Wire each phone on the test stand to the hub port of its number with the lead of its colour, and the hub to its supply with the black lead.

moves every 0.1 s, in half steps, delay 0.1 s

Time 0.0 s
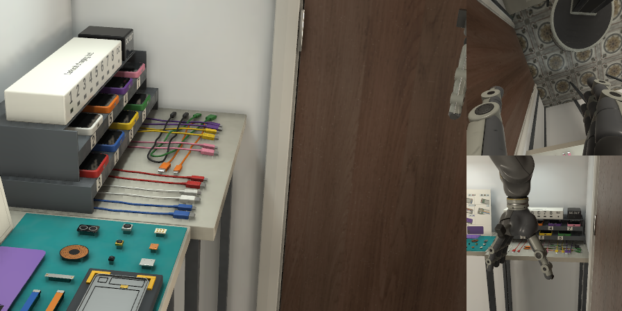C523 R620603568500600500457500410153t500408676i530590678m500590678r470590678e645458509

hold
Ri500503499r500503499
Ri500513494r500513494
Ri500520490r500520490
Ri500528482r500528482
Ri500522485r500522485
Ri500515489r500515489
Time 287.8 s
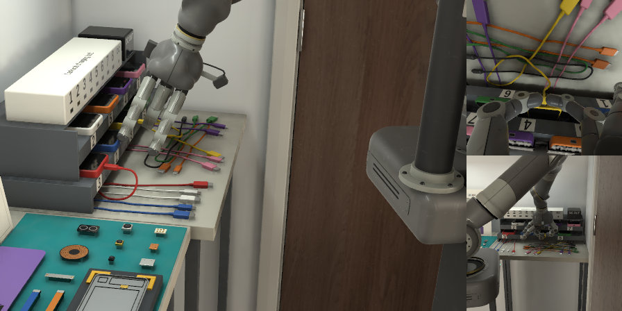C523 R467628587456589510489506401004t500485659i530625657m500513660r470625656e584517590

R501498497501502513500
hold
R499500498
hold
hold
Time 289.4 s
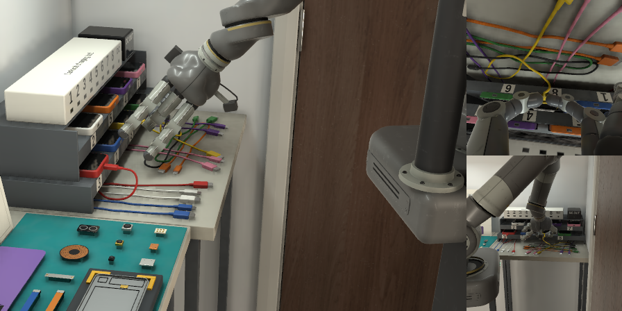C523 R467628586433573514486505401004t500486659i530625657m500513661r470625656e591518593

R498498501501500513500
R498498501502498511500
hold
hold
hold
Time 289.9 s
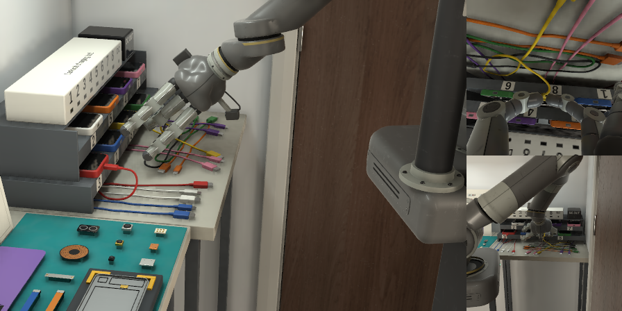C523 R467627586427567514486505401004t500486659i530625657m500513661r470625656e596525600

hold
hold
R499502498500500504500
R500502500501500509500
R498502501502500511500
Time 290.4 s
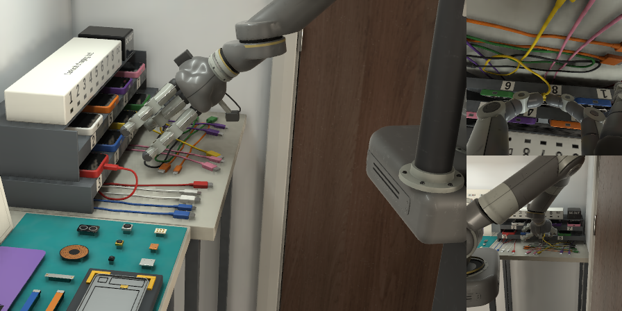C523 R467628586424564514486505401004t500486659i530625657m500513661r470625656e598528603

R498500501501500513500
R498500501501500513500e521546529
R498500501503500512500
R499500498502500511500e515544524
Re517544523
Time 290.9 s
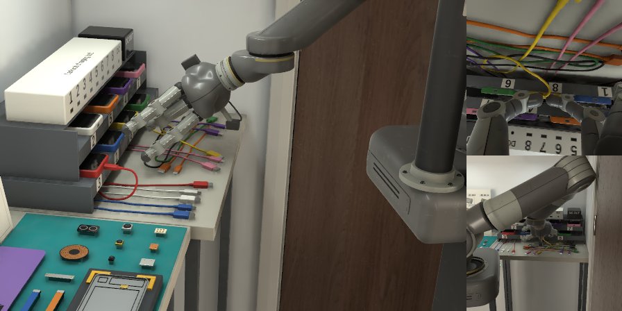C523 R467627586418555515485504401004t500486659i530625657m500513661r470625656e603539610

R498502501499500503500
hold
hold
hold
hold
R496500500t500507496i500497503m500491495r500497503
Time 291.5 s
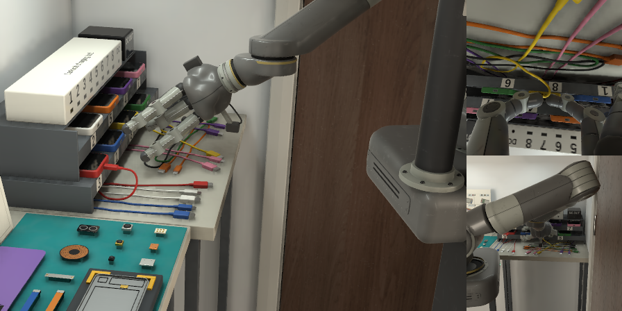C523 R467627586417554515485504401004t500486659i530625657m500513661r470625656e604543612

R491500501t500512493i500494505m500482490r500494505
R487502501t500516490i500493506m500476484r500493506
R482504502i500492506r500492506
R481504503i500492506r500492506
R481506503i500492506r500492506
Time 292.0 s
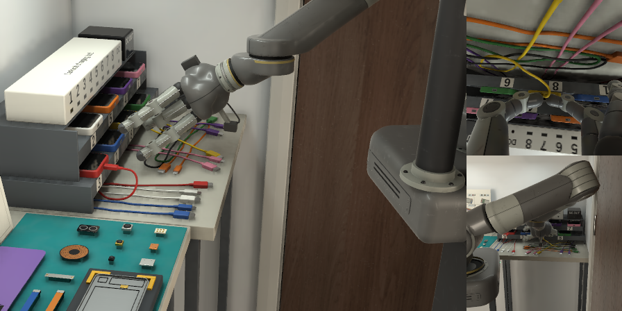C523 R466627586417554515485504401004t500486659i530615664m500513660r470616664e603543612

R482504502i500492505r500492505
Ri500492505r500492505
Ri500492505r500492505
Ri500492505r500492505
Ri500492505r500492505
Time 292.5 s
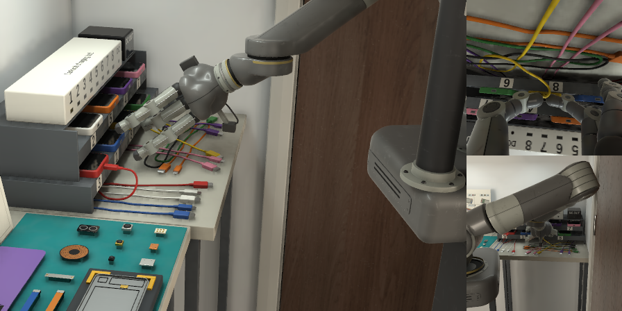C523 R466627586417554515485504401005t500486659i530604672m500513660r470604672e602544612

Ri500492504r500491504
R485504502t500512493i500496502m500481489r500495502
R493502500t500504498i500502499m500493497r500502499
R500500500t500499500i500505497m500501500r500506497
R502500499t500498500m500502500
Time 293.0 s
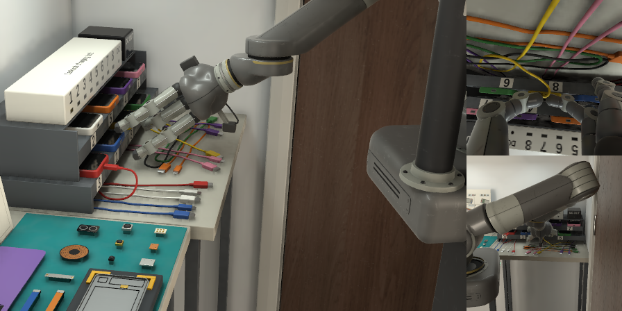C523 R466627586417554515485504401005t500485659i530600674m500513660r470600674e603544612

R502500499t500496500m500504500
R506494499t500495500m500505500
R510488501501500497500i500508496r500508496
R515480502500500488500t500498499i500513492m500502500r500513492e502444473
R517476497498500478500i500515490r500515490e492416453
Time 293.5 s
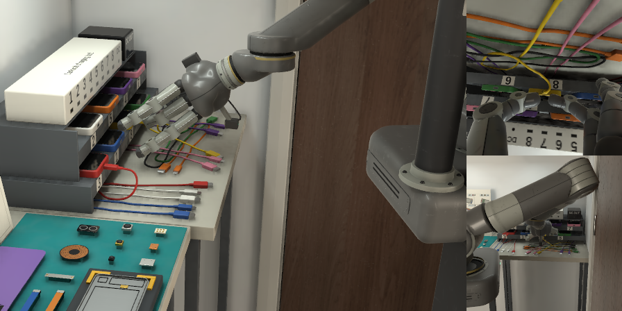C523 R468625587419557515485505401014t500480659i530608669m500518660r470609669e604538609

R515476493497502476500i500514490r500514490e484408444
R513482494496504479500i500511492r500510492e479414440
R514486496494504480500r500506495
R514486496494504480500i500503497r500502498e473416423
R514484496497506481500r500505496e471422419
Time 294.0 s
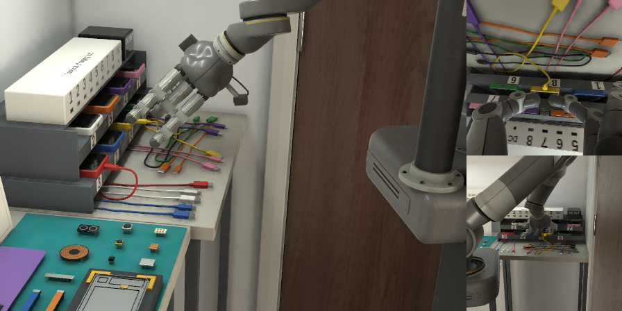C523 R472620585433572514483504401014t500480658i530623659m500518660r470621661e599515592

R515484493494510480500e477438429
R524492485484522479500i500504496r500504497e484462451
R531498478478534476500r500501499
R535500473474538474500
R543502466465548475500
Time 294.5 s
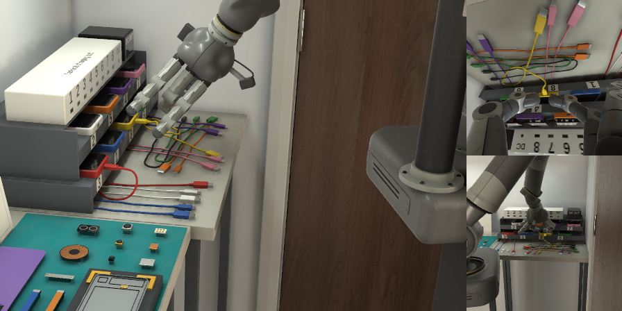C523 R480618581452586516461495408014t500480658i530622660m500518660r470624658e595505581

R552502455456566475500
R554502443454580479500r500502498
R548502430457586484500e494488483
R539504423464588487500
R531504422472586489500r500503497
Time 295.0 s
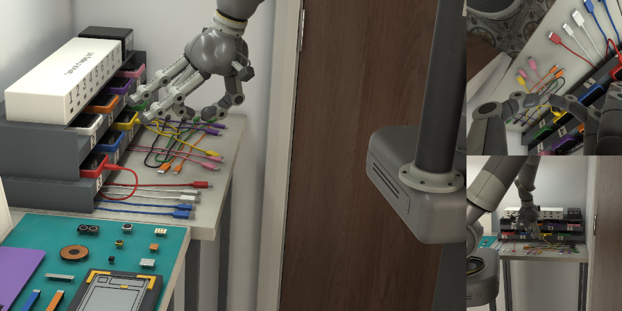C523 R493619565475597506409478464014t500480658i530622660m500518660r470623659e594502575

R524504419479584492500
R522508418485584491500
R520512419485586488500
R515514418486588485500e452496461
R512518422489588483500e445506473
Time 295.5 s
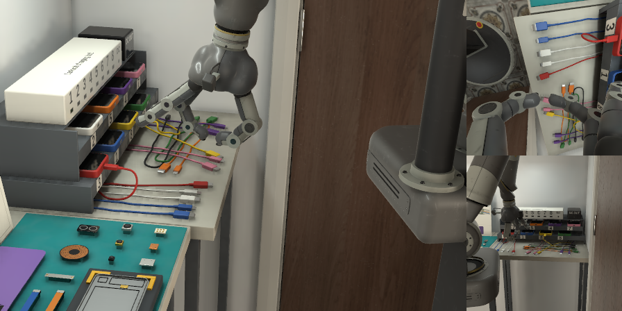C523 R499622542490599505412488547014t500480658i530622660m500518660r470622659e585496560

R505520429492588484500e438512477
R497522436496588486500e437516478
R490524447502584485500e432524481
R484524460505578482500e428530484
R482520471507566484500e435532487
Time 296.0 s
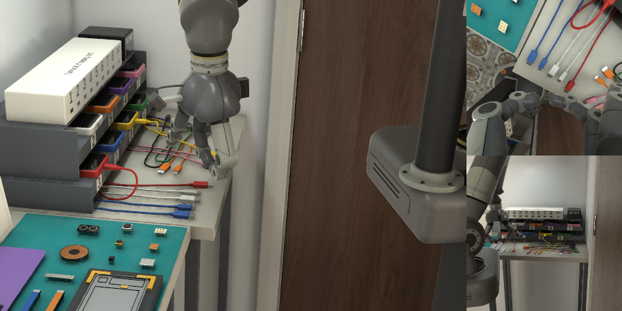C523 R499628526510599505474498597014t500480658i530622660m500518660r470622659e566501553

R483518480507554484500
R487514487504540488500
R491510489502528492500
R497504495501514497500
hold
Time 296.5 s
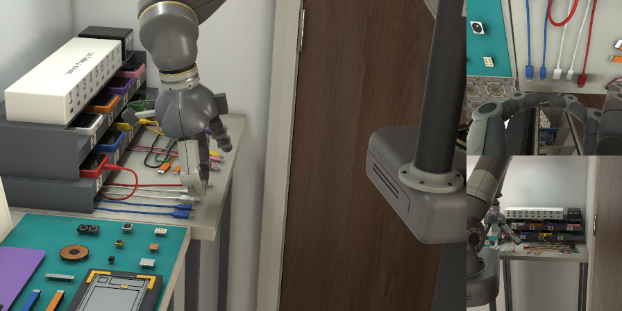C523 R496631522521598503509495599014t500480658i530622660m500518660r470622659e556507552

R500498500500500500500
hold
R500500500
hold
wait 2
R487504501
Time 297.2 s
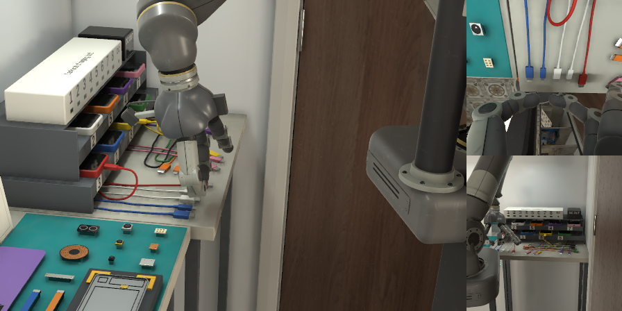C523 R496631522521598503509495599014t500480658i530622660m500518660r470622659e556507552

R473510503
R464516503
R460516504
R461516506
R467518504
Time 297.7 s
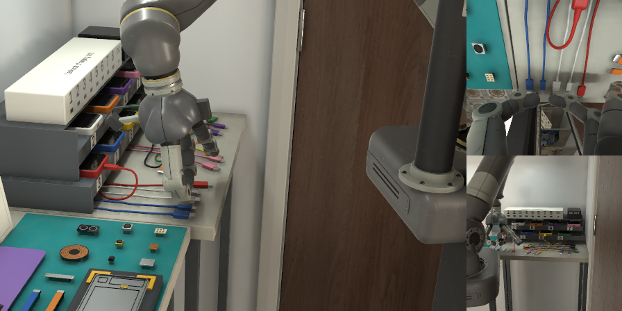C523 R487634523522598503509495599014t500480658i530622660m500518660r470622659e549514552

R478522502
R488524500501498502500
R496520500
R502514499
R512510500
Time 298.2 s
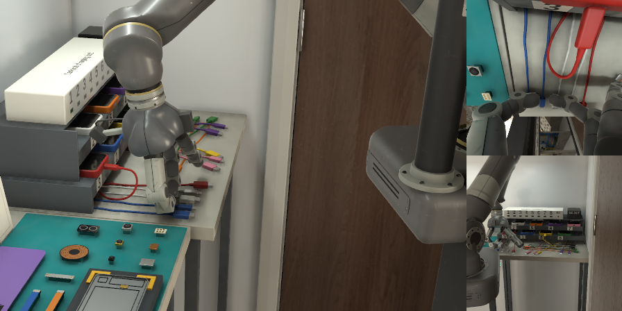C523 R483640523521598504508494600014t500480658i530622660m500518660r470622659e544518552

R518506498
R513500499e508496509
hold
hold
hold
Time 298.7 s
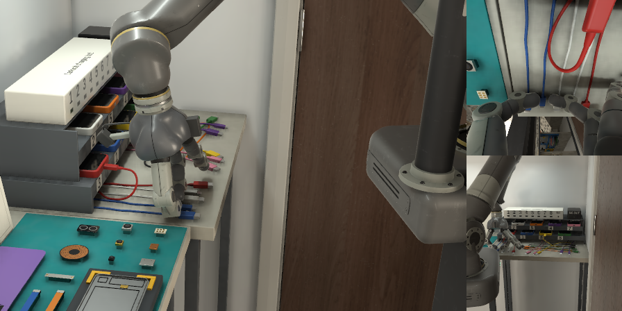C523 R486641523521598504508495600014t500481658i530622660m500518660r470622659e546517553

hold
Rt500499501
hold
R502502499t500505500i500503497m500495500r500502498
hold
R500504500m500495500
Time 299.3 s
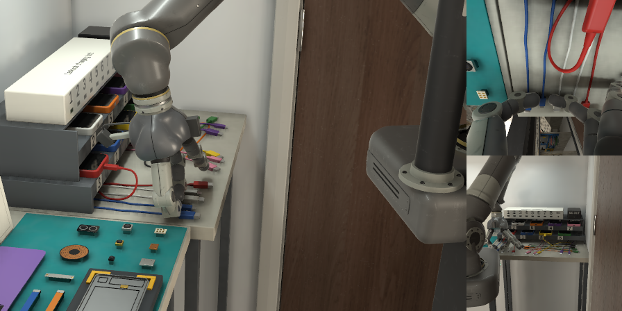C523 R486641523521598504508495600011t500482658i530621660m500516660r470622659e546517553

Rt500504500m500495500
Rt500499500m500499499
Rt500502499i500502498m500495497r500502498
R501502502i500501499m500494497r500501499
Ri500501499r500499500
Rt500503499i500501499
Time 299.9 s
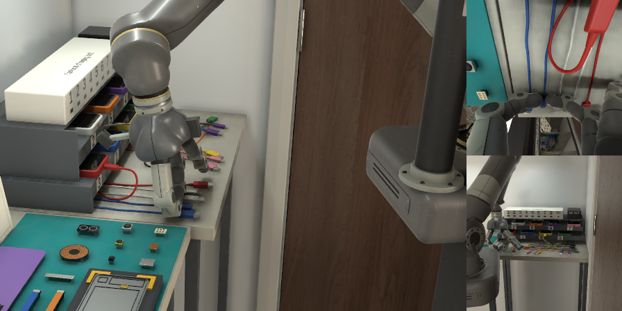C523 R486641523521598504508495600005t500484658i530619662m500512660r470620661e546517553

Rt500504498i500500499m500494497r500500499
R500498500m500493497r500502498
R500492500i500500499m500492496r500503498
R502482499504496502500t500505497i500501499
R505472497513486506500t500506497i500501499m500490495r500502498
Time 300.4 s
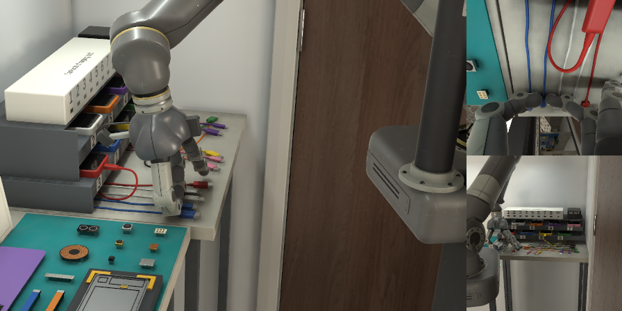C523 R486640523521598504508494599005t500484658i530614666m500512660r470615666e547516552

R507464496524472511500i500501500r500499501
R507460500529460520500t500507496i500499501m500489494r500496503
R504460507529448531500t500508496i500498501m500488494r500497502
R503466512528436541500i500496503m500488493r500497502
R502470518523428544500t500509495m500487492
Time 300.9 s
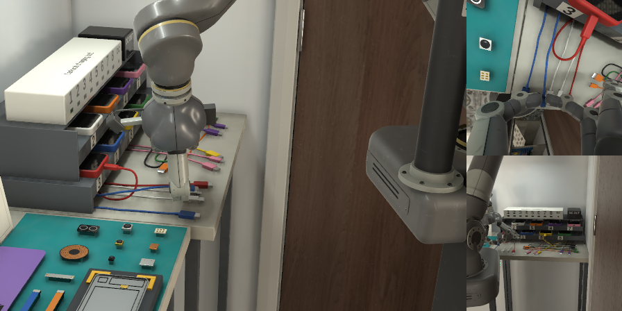C523 R486630524494595529476470592005t500484658i530611668m500512660r470610669e561500539

R500474526517422539500i500496502m500486492
R498476534514416529500i500499500m500485491r500503498
R493480542517408515500t500510494i500502499r500504497
R493486545520412506500i500498501m500484490r500505497
R493492535516438499500m500483490
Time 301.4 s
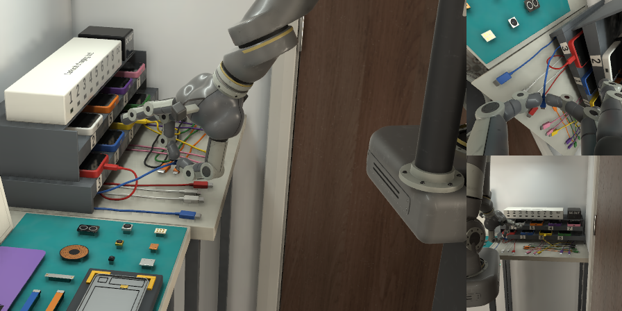C523 R484624533448584519429446545004t500484658i530610669m500512660r470608670e582490536

R495496522511462498500t500511493i500498501m500483489
R495496518509472499500t500512493i500498501m500482489
R496498517509474499500t500512492i500498501m500482488
R496496517507474500500t500513492i500497502m500481488r500499501
R496496517508474497500i500496502m500480487r500498501
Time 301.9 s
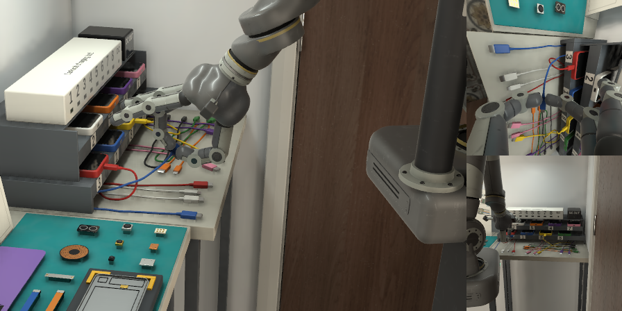C523 R482623538444583508418444511004t500484659i530605672m500511660r470612668e584490538

R496498517508474497500
R496498512508478497500t500514490m500479486e503504527
R499498513508482497500t500515490i500497501e507508545
R500498514508480497500t500513491i500496502m500481488r500504498e509508551
R500500512508480497500t500512492i500495502m500483489r500504498e507510545
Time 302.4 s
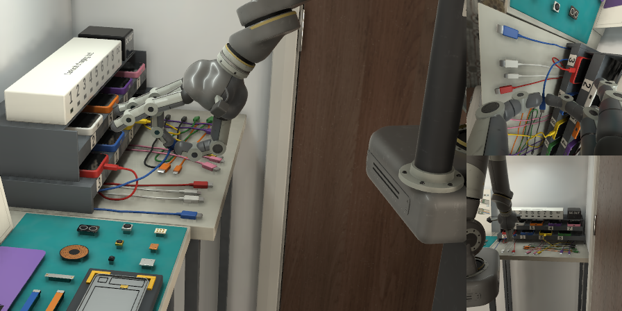C523 R481622542445583502417445489004t500484659i530600674m500511660r470604673e585491545

R498500508506480499500t500513491i500495502m500481488e508510542
R498500508506482499500t500515490m500479486
R497498511508482497500m500478485
R497500511508482497500
R497500511506482499500t500515489
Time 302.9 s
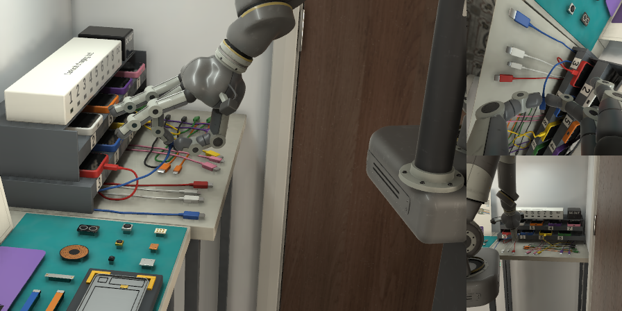C523 R481622545447584498420449470004t500484659i530595676m500511660r470606671e587494557

R499500510506480499500
R499500517513470494500
R496500524521456492500
R495500527524450492500
R495502527527446490500
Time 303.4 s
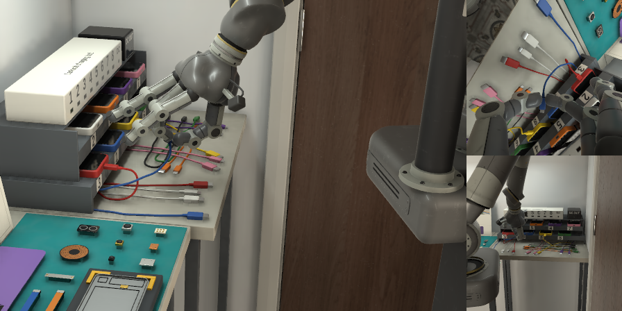C523 R480622549452587494431458441004t500484659i530595676m500511660r470606671e590503576

R495502527534440486500e488540548
R495504527539438483500e474528526
R492504521539444483500e465512501
R488504515535450485500e460506489
R479506508525458484500
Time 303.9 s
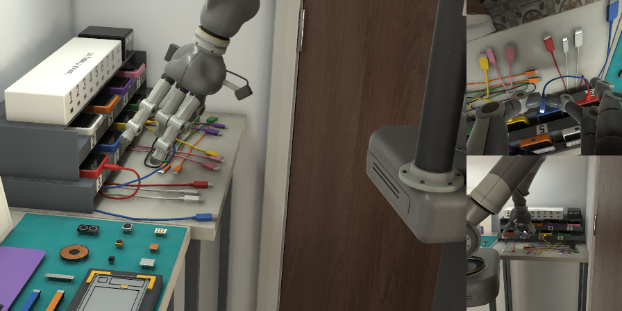C523 R479623556466594501471491405004t500484659i530595676m500511660r470606671e583510582

R474506504515468486500
R482504502506484491500
R496500500503496498500
Rt500514490m500481488r500501499
Rt500511492i500497501m500486492
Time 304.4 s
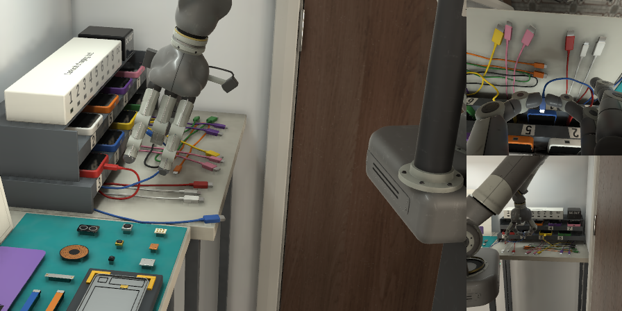C523 R475624557473596505490503400004t500484659i530595676m500511660r470606671e577513582

R500500500t500508494m500490495r500500499
Ri500510495r500506496
Ri500514493r500506497
Ri500514493
Ri500514492r500505496
